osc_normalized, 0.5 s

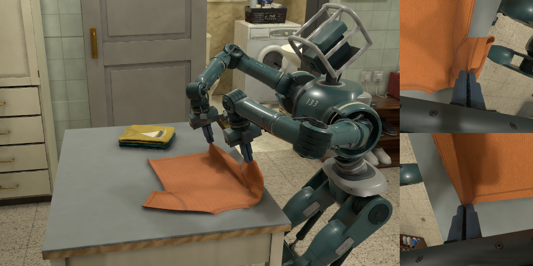R 430 -152 66, -28 -4 -96, 95 12 -28, 3. L 368 148 114, -27 -4 -96, -95 -13 28, 3. Base. Camera 780 1412 709, -18 -92 -36, -98 19 1

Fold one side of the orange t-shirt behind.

[0.157, 0.022, -0.024, -0.008, 0.148, -0.001, 0.90, 0.355, 0.050, -0.051, -0.028, 0.143, 0.001, 0.89, 0.000, 0.000, 0.000]
